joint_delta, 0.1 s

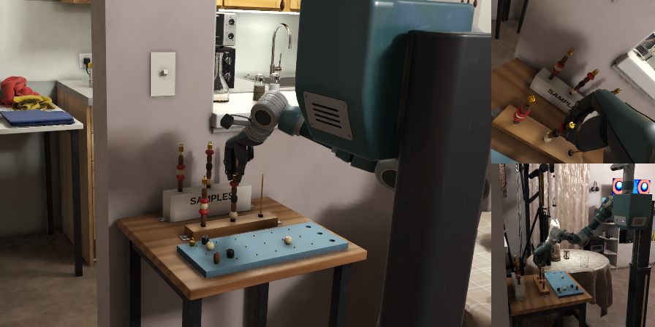R joints 32 21 -38 96 12 -76 38, 606 -73 148, 5 0 -100, 100 1 5, 4, tips 15 36 125, 24 57 126, 6 54 124, -10 43 57, -22 41 51. Torso joints 837. Base. Camera -636 640 574, 83 -49 -26, -50 -86 5

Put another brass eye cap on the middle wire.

R498500499500499501501502t500499500i500501500m500502500r500500500l500500501 B500500500
